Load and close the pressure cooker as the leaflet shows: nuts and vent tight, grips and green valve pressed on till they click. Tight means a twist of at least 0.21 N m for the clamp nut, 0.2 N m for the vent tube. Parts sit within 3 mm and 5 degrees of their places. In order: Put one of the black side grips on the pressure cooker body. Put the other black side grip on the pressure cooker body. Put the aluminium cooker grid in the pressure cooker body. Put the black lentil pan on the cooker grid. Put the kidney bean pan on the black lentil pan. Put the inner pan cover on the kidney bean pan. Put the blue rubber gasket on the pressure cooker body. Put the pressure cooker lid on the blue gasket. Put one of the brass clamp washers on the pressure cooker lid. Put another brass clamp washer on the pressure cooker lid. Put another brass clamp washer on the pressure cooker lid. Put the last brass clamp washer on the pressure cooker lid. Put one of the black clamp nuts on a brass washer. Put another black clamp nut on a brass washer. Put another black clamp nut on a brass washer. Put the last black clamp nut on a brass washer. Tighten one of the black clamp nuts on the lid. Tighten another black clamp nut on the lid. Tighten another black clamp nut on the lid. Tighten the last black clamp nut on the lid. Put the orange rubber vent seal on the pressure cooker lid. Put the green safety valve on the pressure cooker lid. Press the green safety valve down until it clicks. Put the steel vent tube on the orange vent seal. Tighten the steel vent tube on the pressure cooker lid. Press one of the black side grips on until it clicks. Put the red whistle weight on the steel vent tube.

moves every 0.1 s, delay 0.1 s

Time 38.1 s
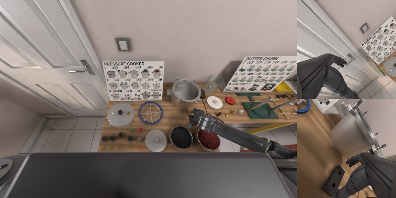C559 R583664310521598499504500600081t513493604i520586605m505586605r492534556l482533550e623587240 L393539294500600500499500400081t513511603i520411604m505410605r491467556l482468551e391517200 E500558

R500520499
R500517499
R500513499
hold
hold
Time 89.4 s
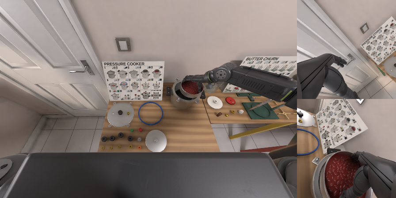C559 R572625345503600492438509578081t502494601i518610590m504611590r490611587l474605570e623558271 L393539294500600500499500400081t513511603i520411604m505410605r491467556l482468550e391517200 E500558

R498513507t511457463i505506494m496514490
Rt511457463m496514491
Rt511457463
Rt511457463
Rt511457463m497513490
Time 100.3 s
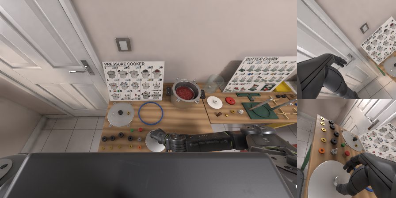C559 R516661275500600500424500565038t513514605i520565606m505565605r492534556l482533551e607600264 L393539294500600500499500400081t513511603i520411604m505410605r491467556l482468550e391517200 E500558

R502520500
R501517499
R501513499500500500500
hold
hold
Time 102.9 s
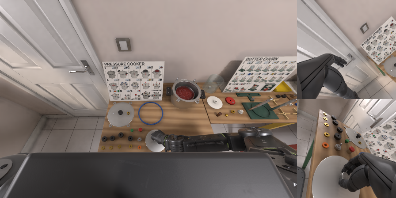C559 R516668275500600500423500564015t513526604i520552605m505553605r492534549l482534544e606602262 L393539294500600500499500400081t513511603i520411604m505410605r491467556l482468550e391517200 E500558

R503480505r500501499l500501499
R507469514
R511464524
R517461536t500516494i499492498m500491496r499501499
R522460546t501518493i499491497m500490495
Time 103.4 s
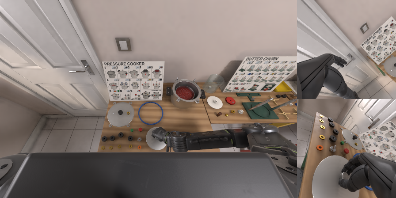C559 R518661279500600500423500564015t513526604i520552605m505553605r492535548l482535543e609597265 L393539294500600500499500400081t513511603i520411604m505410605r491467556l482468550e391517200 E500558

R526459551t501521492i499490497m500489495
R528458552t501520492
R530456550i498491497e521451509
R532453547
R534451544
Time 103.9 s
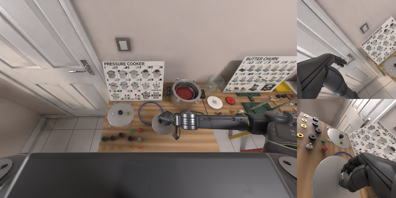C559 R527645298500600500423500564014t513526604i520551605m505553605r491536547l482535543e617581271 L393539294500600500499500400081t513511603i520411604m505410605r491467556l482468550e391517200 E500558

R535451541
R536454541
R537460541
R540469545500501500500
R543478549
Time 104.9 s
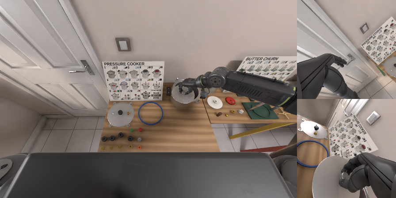C559 R559621336500600499424501565014t513526604i520552605m505553605r491536547l482535543e625559269 L393539294500600500499500400081t513511603i520411604m505410605r491467556l482468550e391517200 E500558

R533521541e488509518
R525525529e489510515
R516525519e490510513
R509519509e493508509
hold
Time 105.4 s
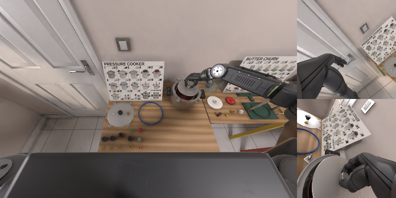C559 R571629352500600499424500565014t513526604i520552605m505553605r491536547l482535543e620563275 L393539294500600500499500400081t513511603i520411604m505410605r491467556l482468550e391517200 E500558

R501504500
hold
hold
hold
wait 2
R499499498
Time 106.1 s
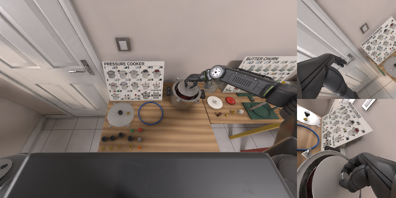C559 R572632353500600500424500565014t513526604i520552605m505553605r491536547l482535543e619564276 L393539294500600500499500400081t513511603i520411604m505410605r491467556l482468550e391517200 E500558

hold
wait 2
R499507499501500501500t503520493
R499515499
R499525499
R499529499
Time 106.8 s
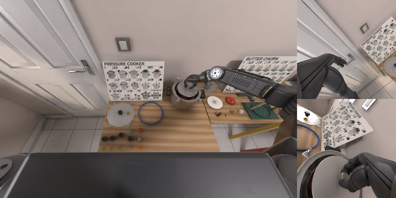C559 R572634353500600500424500565014t513526604i520552605m505553605r491536547l482535543e619565276 L393539294500600500499500400081t513511603i520411604m505410605r491467556l482468550e391517200 E500558

R499527498
R500520498
R500513499
R500509499t501516495i499493498m500492497
Rt500505499i500498499m500497499
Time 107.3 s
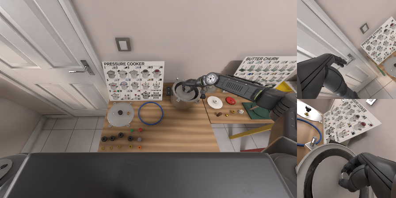C559 R572644353499600500424499565014t514526604i520552605m505553605r491536547l482535543e617570277 L393539294500600500499500400081t513511603i520411604m505410605r491467556l482468550e391517200 E500558

R500502499t500499500i500501500m500501500
Rt500499500i500501500m500501500
Rt500499500i500502500m500502500
Rt500498500i500502500m500502500
Rt500495500i500506500m500505500r500499501l500500501
Rt500493500i500507500m500506500r500500503l500499503
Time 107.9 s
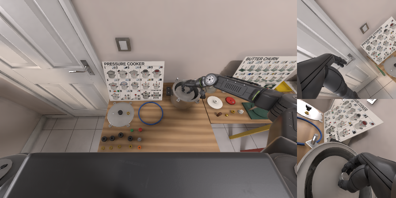C559 R571645353499600500424499565020t513523605i520555605m505556605r491536547l482535543e617570278 L393539294500600500499500400081t513511603i520411604m505410605r491467556l482468550e391517200 E500558

Rt500495500r500499503
Rr501497504l501499504
Rt499499500r501498503l500500503
Rr500499503
Rl500500501
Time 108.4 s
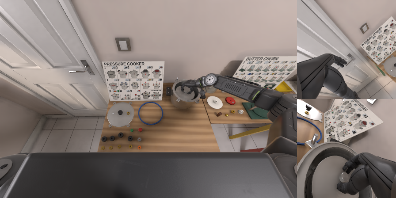C559 R571645353499600500424499565032t513517605i520561605m505562605r492533553l482534548e617570278 L393539294500600500499500400081t513511603i520411604m505410605r491467556l482468550e391517200 E500558

Rr500501503l501499502
Rr500500502
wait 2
Lm500501500
Li498500500m499513500
Li495500500m499540488
Li494500500m499546471
Li495500500m501534461
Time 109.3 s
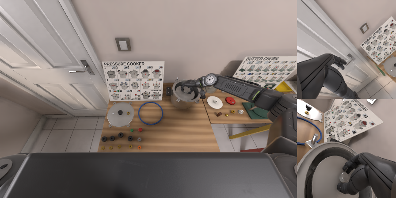C559 R572645353499600500424499565032t512517605i520561605m505562605r492533555l482533550e617570278 L393539294500600500499500400079t513511603i518411604m505429604r491467556l482468550e391517200 E500558

Li498500500m500515471
Li499500500
Lm500501495
hold
R500494499
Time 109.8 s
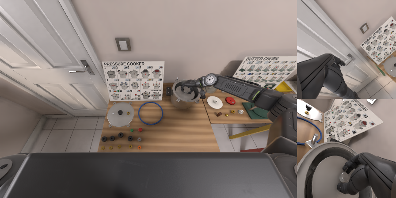C559 R572645353499600500424499565032t512517605i520561605m505562605r492533555l482533550e617570278 L393539294500600500499500400061t513511603i513411604m505463563r491467556l482468550e391517200 E500558

R500483499
R500473499
R500466499
R501470499
R501480499
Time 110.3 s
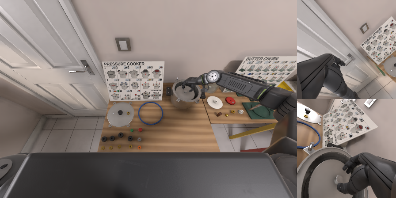C559 R572637353500600501424499565032t512517605i520561605m505562605r492533555l482533550e618568276 L393539294500600500499500400061t513511603i513411604m505463563r491467556l482468550e391517200 E500558

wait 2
R500499499
hold
Ri499501500
Rt500497500i499505501m500497498
Rt500489501i497513502m499485489
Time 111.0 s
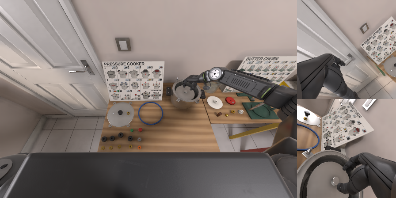C559 R572634353500600500424499565033t512517605i520561605m505562605r492533555l482533550e619566276 L393539294500600500499500400061t513511603i513411604m505463563r491467556l482468550e391517200 E500558

Rt500480500i496521500m499477474
Rt500477499i495521498m500480467
Rt500483498i495514497m501490473
hold
Rm500499494
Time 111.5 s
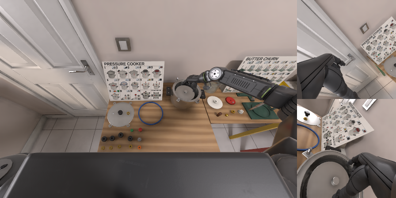C559 R572634353499600500424499565057t512492604i514587605m505537571r492533555l482533550e619566276 L393539294500600500499500400061t513511603i513411604m505463563r491467556l482468550e391517200 E500558

Rm500500496
R499499498t500502501i500498501 L501501499t500498501i500502501
R493497491500499500500t500507502m500501498e502495499 L506508501500502500500t500492502i500508502m500500499r500500499l501500499
R485494482500497500500t500513503i500492502m500500498r500501499l500500499e505492495 L513517504500505500500t500498501i500502501r500499500l501500500
R473491469500495500500t500502501i500497501m500500499r500501500l500501500e507490492 L523531508500509500500t500497501i500504501
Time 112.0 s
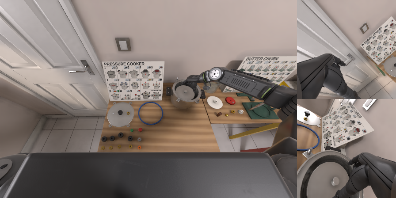C559 R571634353499600500424499565058t512492604i513587604m505536563r492533555l482533550e619565276 L394539294500600500499500400057t513508604i513415605m505463563r491467555l482468550e391517200 E500558

R463489458500493500500t501502498i500495499l500500501 L532542512500513500500t500489502i500512502m500500499r500500499l500499499
R456491452500491500500t500500497i500496497l500500501 L538550514500517500500t500501500i500502500m501500500r501500500l500499500
R453496450499490501500t500504495i500494494 L541554515500520500500t500499499i500501497m500500501r501500500
R454505453499489501500t500507491i500495492 L541555516501522499500t500501497i500497496r500500501
R456516458499489501500t500506492i500494492 L541555516501523499500t500498497i500502493
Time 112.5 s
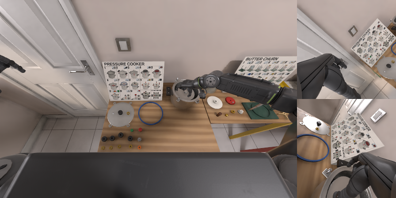C559 R557631338500600501418499557045t513499603i513578603m505536562r492534555l482533551e622563272 L405556299499600499481499402049t513503605i513421606m505463562r492466555l482467550e386521205 E500558

R457529463499488500500t500509491i500491492 L540554515501524499500t500496494l500501500
R457540467500488500500i500494494 L539552514500524500500t500489499i500509500m500500499r500500499l500500499
R459550471500488500500t501510496i501492497e479527520 L537549513500525500500t501477497i501520498m500500497r500500497l500500498
R462556474500489500500t500501500i500498499l500500499 L536548513500525500500t499499496i499503494m501500500r499500500l501500500
R468560478500490500500t500508498i501492498m500500498r500500498l500500498 L535546513501525499500t499505494m500500501r500500501l500500501
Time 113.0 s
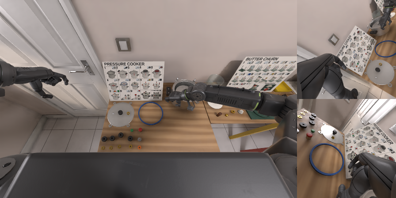C559 R540642324500600500410500544027t513512591i513566591m505536562r492534555l482533551e618570276 L421577306499600499450499413030t513490602i513432601m505463561r492466555l482467549e379529218 E500558

R474560481500492500500t500504499i500496500m500500501r500499500l501500500 L534545513501524499500t499509495i499493494
R482553486i500496500m500500501r500500501 L534544512501524500500t500501494i500500496
R489542491i500496501r500500501l500500501 L534544512500524500500t501497495i501504498
R496526495t500501500 L534544512500524500500t501496496
Rt500503500 L534544512500524500500t500495498i500505500
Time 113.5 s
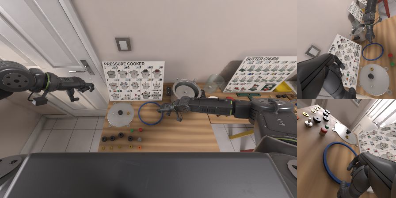C559 R530664317500600500406500534017t513518590i514559591m505536562r492534556l482533550e608582281 L435595311500600500424500435033t513492593i513432592m505463562r492466555l482467550e374544236 E500558

Rt501503500 L534543512501525500500t500496499i500504500
Rt501504499i501495498m500500499r500500499l500500499 L534543512501525500500t500496500i500505500
Rt501501500i500500501m500501500r499500500 L534544512501525500500t501495500
Rt500502500i500498500r499500500 L534545512500524500500i501505500
R500500499t500500501i500502501m500500501r500500501 L535546513500524500500
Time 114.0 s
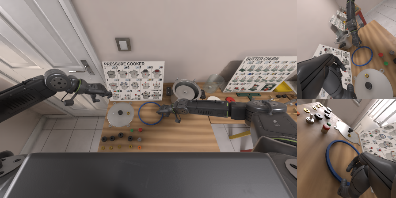C559 R529668317500600500406500534011t514522590i515555591m505536562r492534555l482533550e607584281 L448613316500600500407500464023t513486591i514438592m505463562r492466555l482467550e378565254 E500558

Rl501500501 L536547513501524500500t500498500i500504500
L537549514501524500500t500498500i500502500
L538550514501524500500t500497500
L540552515501524500500t500496500
L541554515501524500500t500496498i501505498m500500499r500500499l500500499
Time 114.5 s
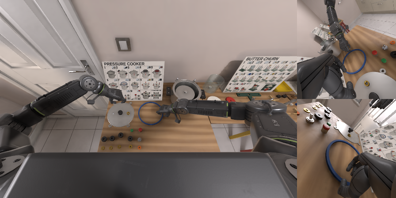C559 R529668317500600500406500535012t514522591i515556592m505537563r492534556l482533550e607584281 L462632322500600499400500497016t514481591i514443592m505463562r492466555l482467550e390583269 E500558

L542555516501522500500t500499500i500501500m501500500r499500500l501500500
L542555516501520500500t500498499i500503499r500500499
L541554516501517500500t500500501i499498501m500500501r500500501
L538551514501514501500i500498500
L530543511
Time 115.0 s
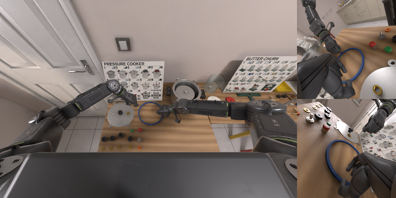C559 R529668317500600500406500534012t514522591i515556592m505537563r492534556l482533550e607584281 L478655329501600499404501527011t514477590i515445591m506463562r492466555l482467550e411597281 E500558

L521533508
L511520504
L505510501
L501503500501500500500
hold
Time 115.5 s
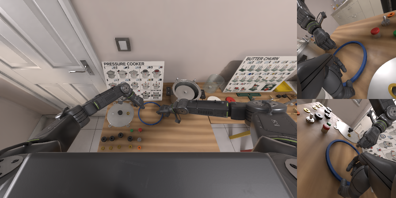C559 R529668317500600500406500534012t514522591i515556592m505537563r492534556l482533550e607584281 L487668332500600499406500534012t514478591i515443591m505463563r492466556l483467550e424602286 E500558

hold
hold
R501506500 L500506500
R501513500 L501512500501500500500
R501517500 L501517500
R501518500 L501517500e510502502
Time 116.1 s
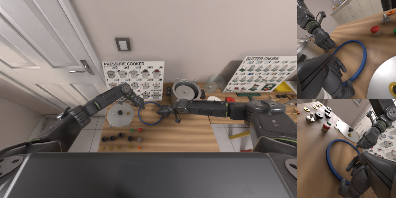C559 R529669317500600500406500534012t514522591i515557592m505537563r492534556l482533550e606585281 L487669332500600500406500534012t514478591i515443591m505463563r492466556l483467550e426602286 E500558

R500514500 L500514499
R500510499 L500510499
R500506499 L500506499
hold
hold
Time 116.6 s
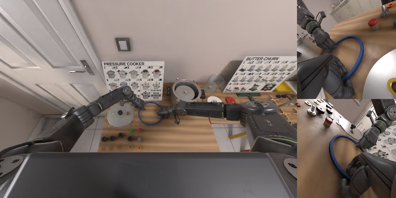C559 R530675317500600500406500534012t514522591i515557592m505537563r492534556l482533550e604587282 L487675333500600500406500534012t514478591i515443591m505463563r492466556l483467550e429603286 E500558

Rt500503500i500497500 Lt501497500i500502501
Rt500505500i500495500 Lt501495500i500504501
hold
Ri500495500 Li500505501
Rt500502500i500495501 Li501505500
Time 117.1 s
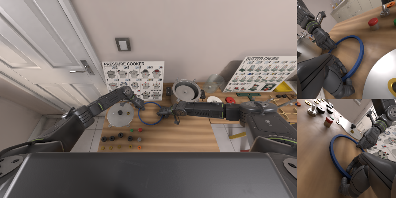C559 R530675317500600500406500534006t514526591i515553591m505536563r492534556l482533550e604587282 L487675333500600500406500534007t515474591i515446591m505463563r492466556l483467550e429603287 E500558

Lt500499500i501505500
Rt500502500i500495500 Lt500498500i501505500
Rt500503500i501495500 Lt500498500i500504501
Rt500503500i500499500 Lt500497500i500499500
Rt500504500i500501500 L499500499t500496500
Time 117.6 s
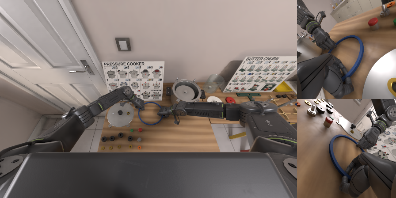C559 R530675317500600500406500535000t514529591i515547592m505536563r492534556l482533550e604587282 L487675333500600500406500534001t515471591i516452592m505463563r492466556l483467550e429603286 E500558

Rt500501498i500497498r500500499l500500499 Lt500496500
Rt501503497i501494497m500500498r500500498l500500498 Lt500501500i500501500
Rt501506496i502491496m500500497r500500497 Lt500499499i500504499m500500499r500500499l500500499
Rl500500498 Lt501496497i501507497m500500497r500500497l500500498
Rm500500497r500500498l501500498 Lt501494496i501507496
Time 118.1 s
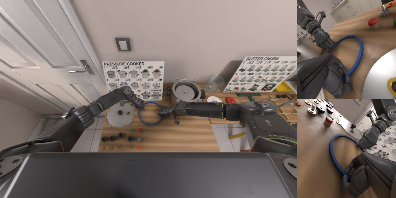C559 R530675317500600500406500535000t515530590i516546591m505536560r492534554l482533549e604587282 L487675333500600500406500534000t515469590i516452591m505463562r492466555l482467550e429603286 E500558

Rr500500498 Li501507497m500500497r500500497l500500498
Rm500500497r500500498l501500498 Lt500494497m500500497l501500498
Rr500500498l500500498 Lr500500498
Lm500500497r500500498l500500498
Rm500500497r500500498l500500498 Lr500500498l500500498
hold
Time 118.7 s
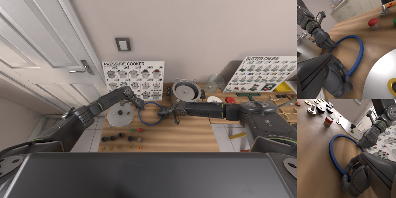C559 R530675317500600500406500535000t515530590i517546592m505537556r492534551l482533545e604587282 L487675333500600500406500535000t515468590i515452591m505463556r492467551l482467546e429603286 E500558

R500498498 L499498499m500500498r500500498l500499498
R500494498m500501498r500501498l500501499 L499494499
R500488499 L500488500
R501482499 L500482500m500499498r500499499l500499499
R503473501500499500500 L502473501
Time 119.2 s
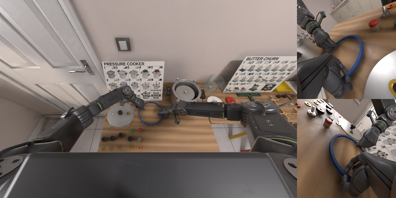C559 R530673317500600500406500535000t515530590i517546592m505538553r492534548l482534543e604587281 L487673333500600500406500535000t514468590i515452591m505463554r492467549l482466544e428603286 E500558

R507461503500498500500 L505462501500499500500
R511451506500497500500 L509451503500497500500
R516446508500496501500e519462501 L513445503500496500500i502508496r500499499
R519444511500495501500 L516443504500495500500
R523444513500494500500 L519443504500494499500
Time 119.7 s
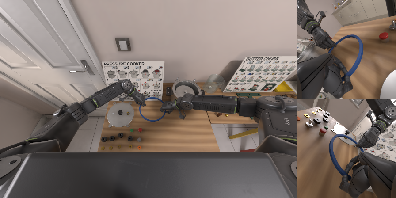C559 R534657319500600500405500532000t515530590i517546592m505538553r492534548l482534543e610578281 L491657334500600501405499532000t515468590i516452591m505462553r492465547l482465543e423599288 E500558

R525445514500493500500 L522445505499493499500
R528447516500492500500 L525447505499493499500e504480517
R532451518499492500500 L529450507499492500500e508475522
R537456521499492500500 L533455509500492500500e514474524
R542463524499492500500 L538462511500492500500e523479523
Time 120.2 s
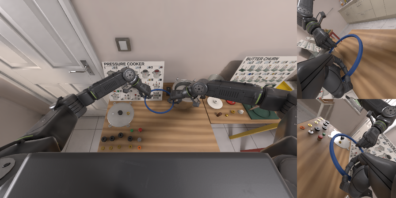C559 R544636326500600500403500523000t515530590i517546592m505538553r492534548l482534543e618565277 L501637336500600500403500523000t515468590i517452592m505462553r492465547l482465543e423592293 E500558

R546471526500491500500 L543470513500492500500
R550478528500491500500 L547477515500491500500
R552484528500491500500 L549483516500491500500
R553488529500492500500 L551487517500492500500t501495498r499499500
R553492529500493500500 L551491517501493499500
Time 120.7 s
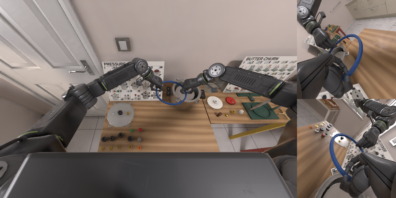C559 R563626337499600500401499511000t515531590i517546592m505538553r492534548l482534543e620561274 L518626342500600500401500512000t515468590i517452592m505462553r492465547l482465543e435586301 E500558

R553496529500493500500 L552494518501493499500
R553500528500494499500t501506498i500492495r499501499l500501499e486503519 L552499518501493499500e558486508
R551505527501495499500e482505523 L550505519501494500500e560480505
R547511525501496499500 L546511519501495500500e563477502
R538517521501497499500 L538516516e560479497
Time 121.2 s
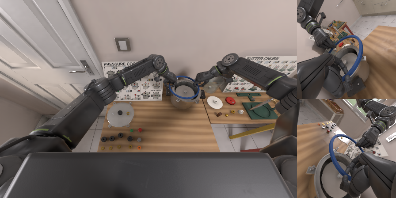C559 R584626348499600500400499502000t515531590i516547592m505538553r491535547l482535542e616562279 L539626349500600499400500503000t516468590i517452592m505462553r491464547l482465543e456581305 E500558

R527521514 L527519513e553484492
R516518508 L515517508e540491491
R507511503 L506510504e524494493
hold
hold
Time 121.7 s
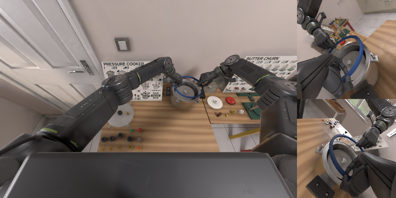C559 R594633354499600500400499500000t515531591i515547592m505538553r491535547l482535542e609567286 L549632353500600500400500501000t516468590i517452592m505462553r491464547l482465543e475575303 E500558

hold
hold
R499508499501500499500 L498509498501500499500
R499515499502500499500 L498517499502500499500
R498520499 L498522498
